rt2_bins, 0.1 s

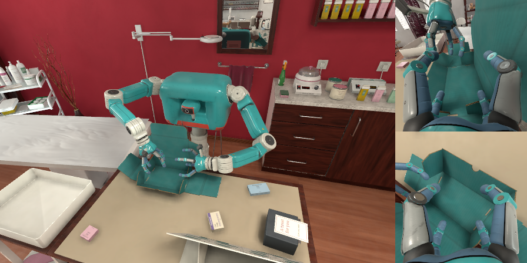R 539 -34 133, 10 40 -91, -20 -89 -41, 96, tips 0 -57 124, 53 0 124, 0 53 124, -54 0 124. L 486 86 136, 1 -98 -20, -79 -13 60, 106, tips 0 60 123, 59 0 124, 0 -60 123, -59 0 123. Base. Camera 1163 422 817, -78 -29 -56, -32 95 -4

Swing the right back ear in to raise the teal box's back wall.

0 138 123 134 147 119 140 41 128 128 128 128 128 128 128 128 128 128 128 128 128 128 128 128 128 128 39 128 128 128 128 128 128 128 128 128 128 128 128 128 128 128
